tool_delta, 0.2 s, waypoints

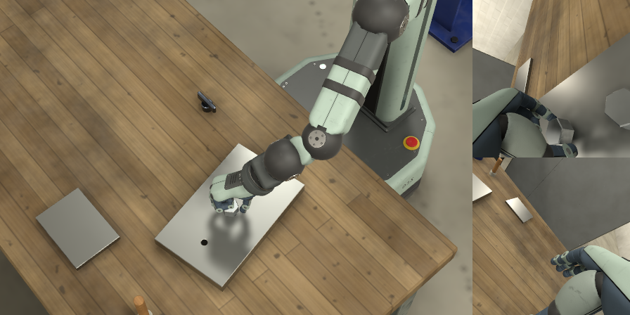R -136 1050 1079, 0 100 0, -76 0 -65, 81, tips 13 -10 103, 18 89 104, 3 90 105, -11 90 102. L -53 1311 675, -3 99 -14, 99 1 -16, 22, tips 14 -15 104, 12 -62 106, 5 -37 54, -8 -35 48. Camera 1353, -3 86 51, 100 3 0

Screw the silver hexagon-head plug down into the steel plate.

R500500500500500500500 L500501500494505450505t499502500i501496500m500501506r500500506
